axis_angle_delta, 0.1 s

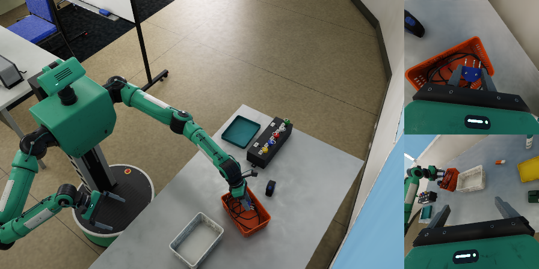R 600 -213 286, 66 46 -59, 22 -87 -44, 110. L 942 238 134, 54 -2 -84, 47 -82 32, 44. Camera 1341 -430 1535, -46 46 -76, 75 66 -5

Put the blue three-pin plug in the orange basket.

right position: 0.0 0.0 0.0; rotation: -0.40 -0.91 -0.05 0.1
left position: -1.5 -0.8 -1.4; rotation: 0.35 0.72 -0.60 7.0; gripper: 3.5
